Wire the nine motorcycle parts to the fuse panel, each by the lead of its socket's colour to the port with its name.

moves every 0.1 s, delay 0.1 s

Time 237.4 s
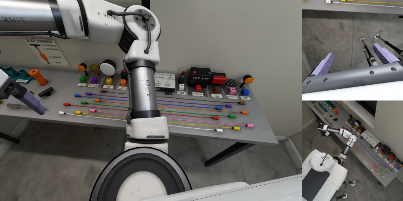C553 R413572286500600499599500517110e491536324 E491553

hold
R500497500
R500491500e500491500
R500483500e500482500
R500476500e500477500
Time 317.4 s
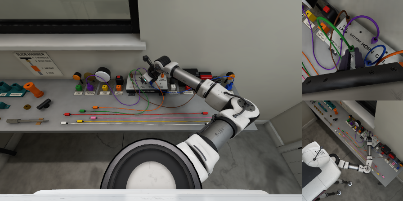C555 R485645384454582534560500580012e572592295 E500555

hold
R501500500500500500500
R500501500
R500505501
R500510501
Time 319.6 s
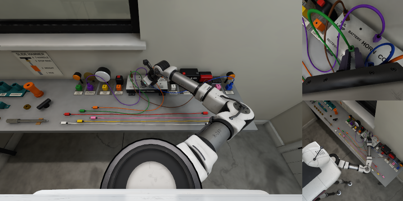C555 R485651384454582534560500580012e571597295 E500555

hold
hold
R501498500
hold
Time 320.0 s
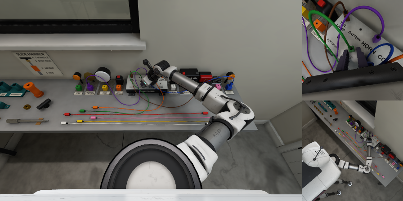C555 R485650384454582535560500580023e571597295 E500555

hold
R503492497
R509477493
R513462487499497499500
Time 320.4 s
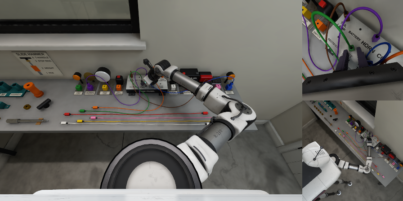C555 R486648383454582535560500580023e572596294 E500555

R513454483498491498500
R506458481497480495500
R496470481496469492500
R487481482496462490500
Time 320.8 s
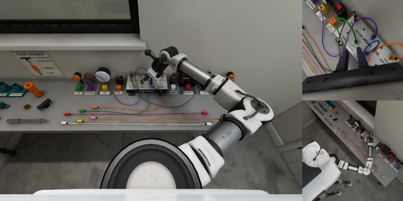C555 R490630376453585523543499590023e576586292 E500555

R482488483497459489500
R480492485499459488500
R480494486501459488500
R480494486503460489500e473488528
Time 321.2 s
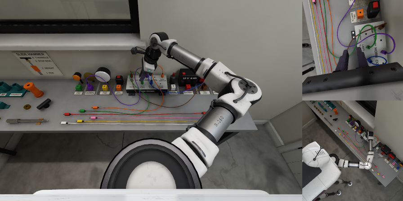C555 R483626369463593495484499599023e568578304 E500555

R479494485504460489500
R479495486506460489500
R479496487508460490500
R478497487509460492500
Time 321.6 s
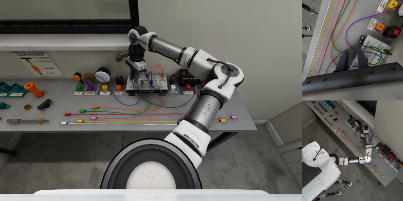C555 R474624363485598486431500573023e556572315 E500555

R477498487511460493500
R477499487512461494500
R477500487513461496500
R477502488514461498500e496501503
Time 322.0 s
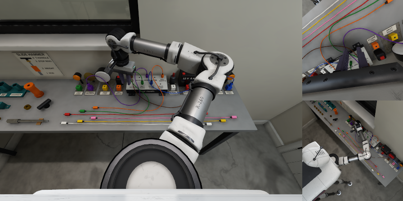C555 R464623357500600499402500522023e548567320 E500555

R476504488515461501500e498503501
R476505489515462503500e504505498
R476507489516462505500e510509495
R476509490515462508500e515517492
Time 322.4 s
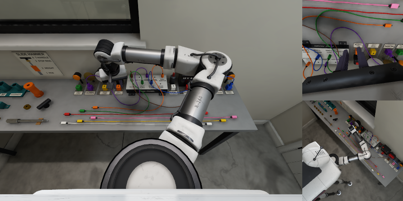C555 R454624352492598520406500465023e547567321 E500555

R475511490514462510500
R475513491514463512500
R475516491512463514500
R475519491510463517500
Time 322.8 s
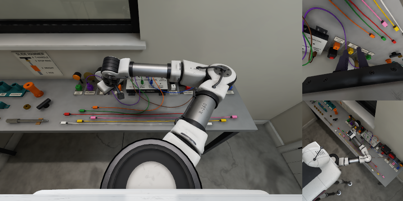C555 R443629348463589528440500420023e553575317 E500555

R474523492508463519500
R474528494506465520500
R474534496503469519500
R476535498501475518500
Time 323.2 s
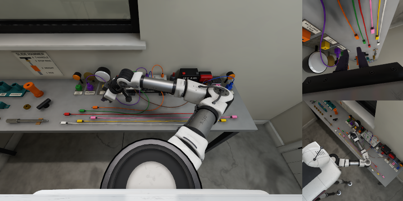C555 R432639344431572508488500401023e559594310 E500555

R479533498500481515500
R486523499500488510500
R494511499
R499502500501498501500
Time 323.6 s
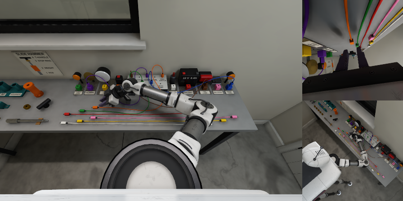C555 R424651344419557490512499401023e553613307 E500555

R501500500
hold
hold
R488503499500504500500
R477507498500507500500
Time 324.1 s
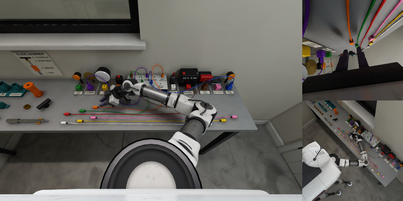C555 R425651344419557490513500401023e553614307 E500555

R474512498500507500500
R478513499500505500500
R485514499500503500500
R492512500500501500476
